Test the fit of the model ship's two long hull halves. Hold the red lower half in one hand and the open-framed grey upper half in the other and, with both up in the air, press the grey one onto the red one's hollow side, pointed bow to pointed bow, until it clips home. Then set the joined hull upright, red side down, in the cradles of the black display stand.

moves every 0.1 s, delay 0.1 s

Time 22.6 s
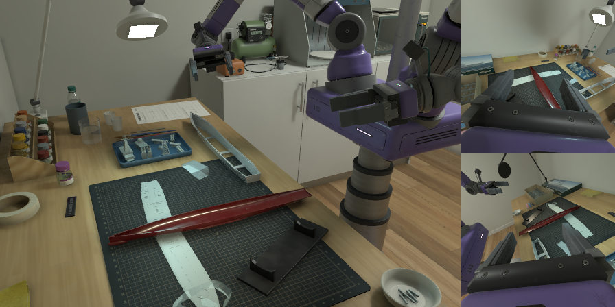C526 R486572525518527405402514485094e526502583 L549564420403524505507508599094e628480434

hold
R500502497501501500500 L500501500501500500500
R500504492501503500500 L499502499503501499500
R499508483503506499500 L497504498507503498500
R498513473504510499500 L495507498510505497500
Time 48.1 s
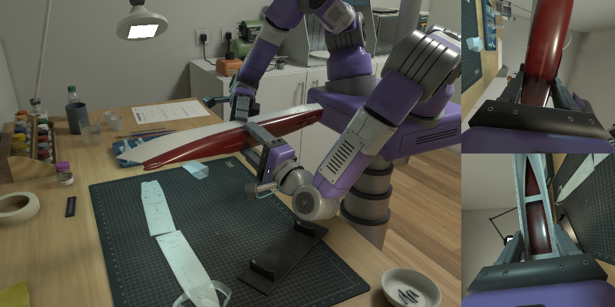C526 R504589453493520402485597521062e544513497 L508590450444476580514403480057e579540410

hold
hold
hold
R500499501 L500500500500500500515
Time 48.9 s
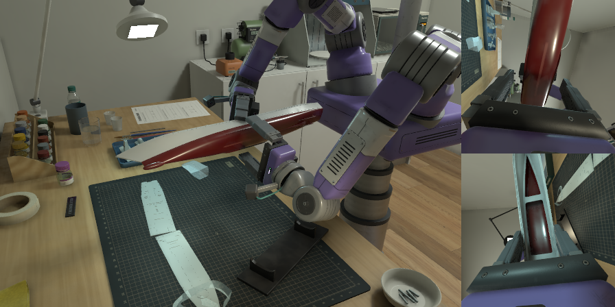C526 R503588453494520402485597521062e544513497 L508590450444475579514403480094e580540410

R493495505505499505500 L516507476
R496496499508498507500e512493496 L518507471499499500500
R499497491510497509500e520493491 L519503467498497498500
R501499486512497511500e525492489 L518499464498496497500
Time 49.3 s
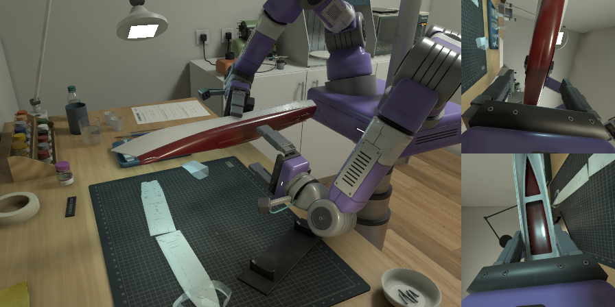C526 R500587456494526404478594527062e545510498 L515593440444476579514403480094e584542407

R502500484513497512500e528492488 L516494461496494495500
R502500483513497512500e529494488 L514490458495492494500
R503501483513497512500e529496488 L514486456494491493500
R503502483514496512500e529498489 L514485455494490492500
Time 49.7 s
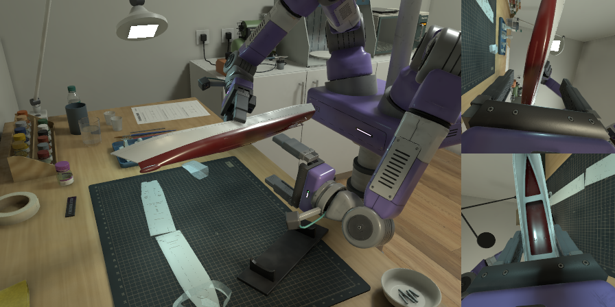C526 R501586449493542410461582542062e556508493 L522590423436484575509401487094e592537404

R502502484514496512500e528501489 L513485454493490492500
R502504484513497512500 L513486454493490492500
R503505483513497512500 L514485454493490492500
R503507483513497513500 L514485453494490492500
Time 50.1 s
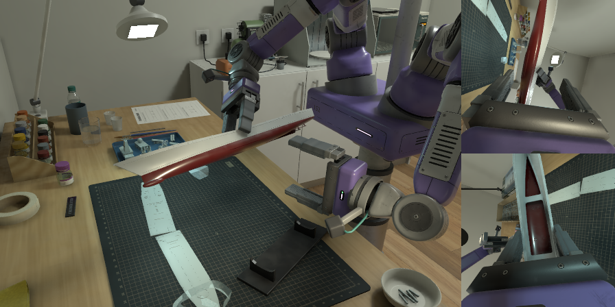C526 R502588442489558419446564554062e568508488 L528584404425499566498400497094e600526403

R503508483513496512500 L514485453494490492500
R503509483513496512500e525514489 L514485453493490492500
R503510483513497512500e525516489 L514485454493490492500
R504511483513497512500e523517490 L515486454494490493500
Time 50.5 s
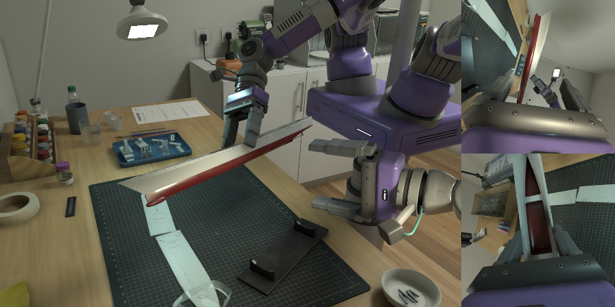C526 R503591435481570431433542561062e578512484 L535578384417515553486401505094e606519404

R503512483513497512500e520518491 L514487458494491494500
R503514483513497512500e518520491 L511489465495492494500
R503515484512497511500e516521492 L507492475496494495500
R502513487510497510500 L505495485
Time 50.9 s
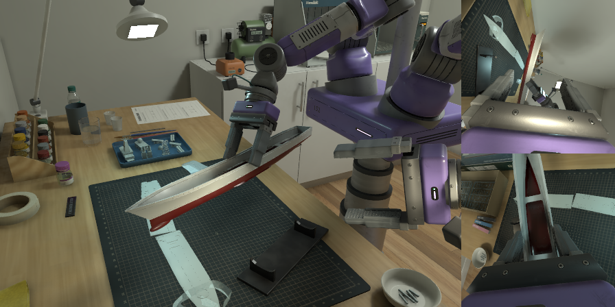C526 R505597427471578445424516563062e587520480 L541572366413528540475404511094e609517404

R502510491507498507500 L502498493499498499500
R501505494505499504500
R501502497502499502500
hold
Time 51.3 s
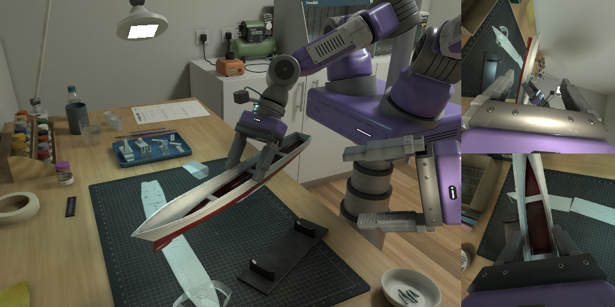C526 R506601423463580453422501562062e591526478 L542571362412531537472405512094e610517404

hold
R500500500
R501500500
R505502496
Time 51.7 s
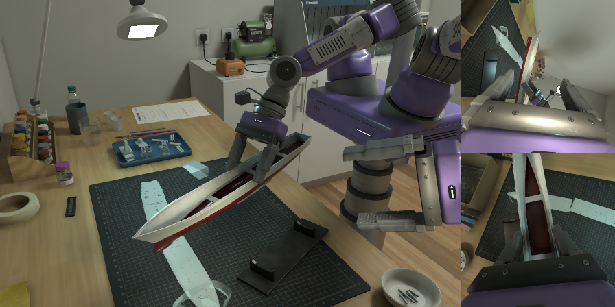C526 R506601423463580453421500562062e591526478 L542571362412531537472405512094e610517404

R511504491
R522508483
R530512476501500500500e513503500
R535514472e510500501
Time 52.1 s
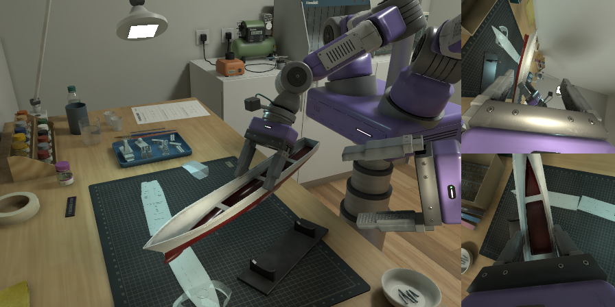C526 R513604418463580453421500562062e594527478 L542571362412531537472405512094e610517404

R536515471e508500501
R530519476e504503500
R522522483e498506498
R511525491e494509497
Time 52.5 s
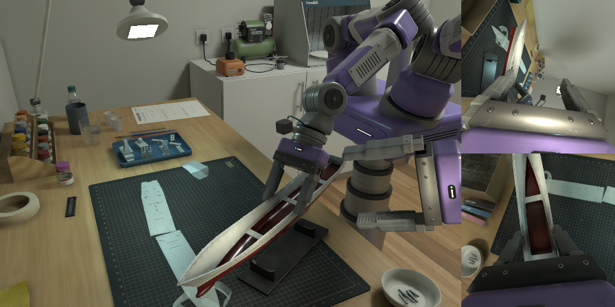C526 R526612407463581454421499562062e598529478 L542571362412531537472405512094e610517404

R504525496e491509497
R501521499e491507498
R501515500e493506498
R500509500500501500500
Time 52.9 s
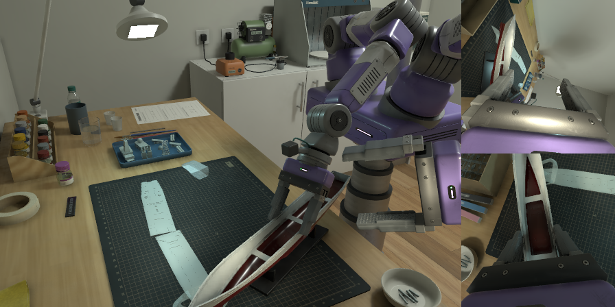C526 R528621405463581454421500562062e594532477 L542571362412531536472405512094e610517404

R500504500 L500499500
R500502500500500500500
R500502501
hold
hold
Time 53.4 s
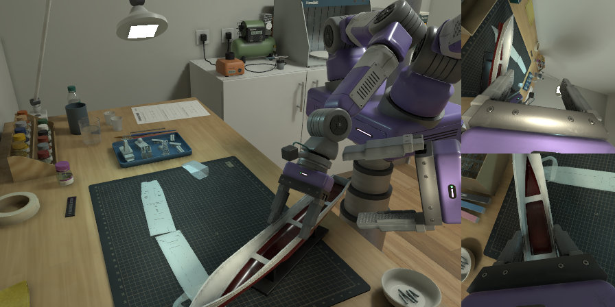C526 R528623405463580454422500562062e594534477 L542571362412531537472405512094e610517404

R500500500500500500500
hold
hold
hold
R500500500500500500517
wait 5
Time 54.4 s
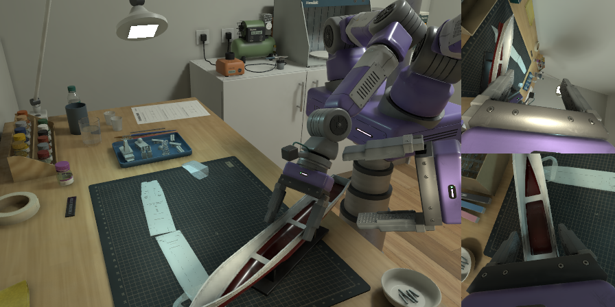C526 R528623405463580454422500562079e594534477 L542571362412531537472405512094e610517404

R500500500500500500515
R500498501
R501494502
R503486504
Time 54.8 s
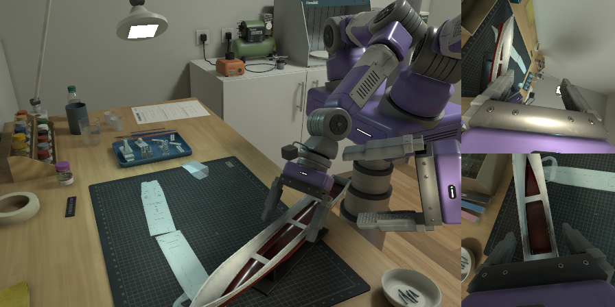C526 R528622406463580454422500562094e594533477 L542571362412531537472405512094e610517404

R505478505
R506471507
R506465508
R507461509
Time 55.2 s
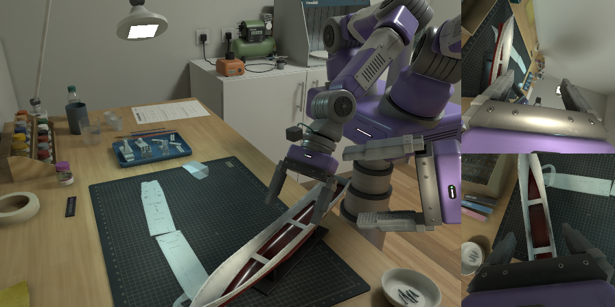C526 R530612408463580453422500562094e597526479 L542571362412531537472405512094e610517404

R508461510e519477512
R508464510
R507469508
R504478506
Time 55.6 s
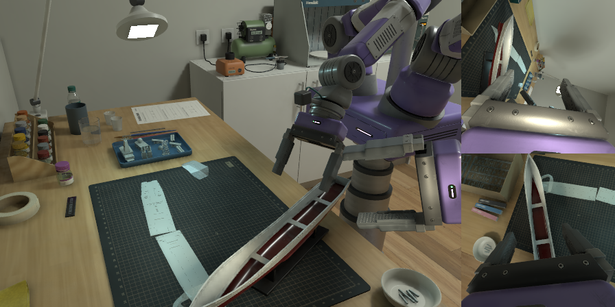C526 R534596412463580453422500562094e604515484 L542571362412531537472405512094e610517404

R503487505
R502493502
hold
hold
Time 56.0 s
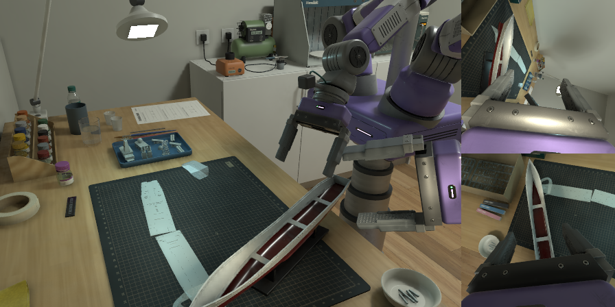C526 R535590414463580453422500562094e606511487 L542571362412531537472405512094e610517404

hold
hold
hold
hold
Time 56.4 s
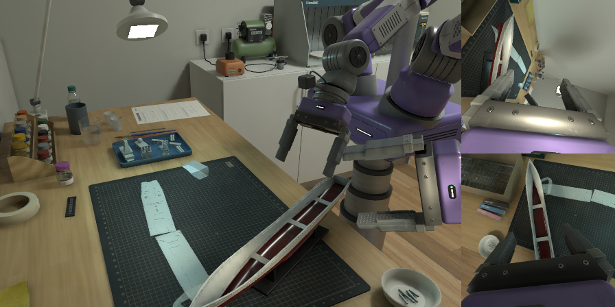C526 R535591414463580454422500562094e606511487 L542571362412531537472405512094e610517404

hold
hold
hold
hold
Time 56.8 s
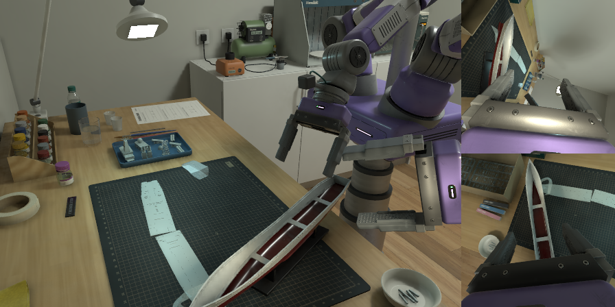C526 R535591414463580454422500562094e606511487 L542571362412531537472405512094e610517404

done
